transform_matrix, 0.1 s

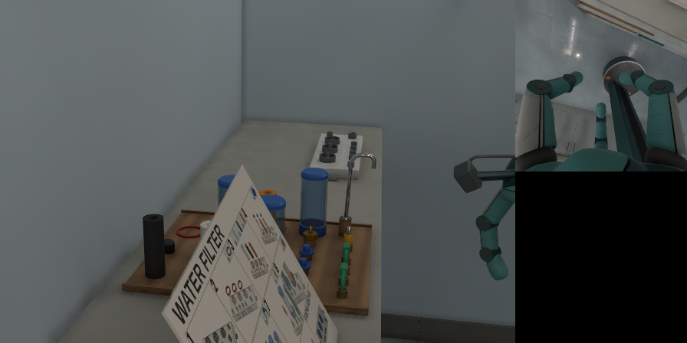R 183 514 235, 0 -1 -100, 14 -99 1, 64, tips 0 -40 153, 35 20 152, -35 20 152. Base. Camera 141 1195 554, 46 -83 -31, -87 -49 1
matrix: 0.990 0.139 0.000 0.183 0.139 -0.990 -0.009 0.514 -0.002 0.009 -1.000 0.235; gripper: 0.064; thumb: 0.000 -0.040 0.153; index: 0.035 0.020 0.152; middle: -0.035 0.020 0.152
base: 0.000 0.000 0.000

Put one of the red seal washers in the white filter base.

matrix: 0.991 0.135 -0.001 0.185 0.135 -0.991 -0.010 0.514 -0.002 0.010 -1.000 0.234
base: -0.047 0.002 -0.110
